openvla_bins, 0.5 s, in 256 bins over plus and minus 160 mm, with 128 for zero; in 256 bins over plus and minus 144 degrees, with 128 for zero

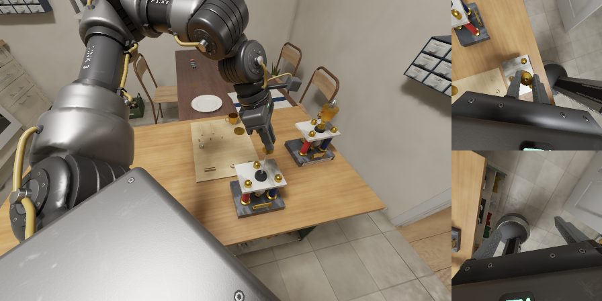R 578 211 312, 0 67 74, 76 48 -44, 110. L 119 -24 462, 41 71 57, -31 70 -64, 23. Base. Head 41 48. Camera 637, 0 -67 -74

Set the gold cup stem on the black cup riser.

128 128 128 128 128 128 255 127 133 134 128 128 128 37 128 128 128 128 128
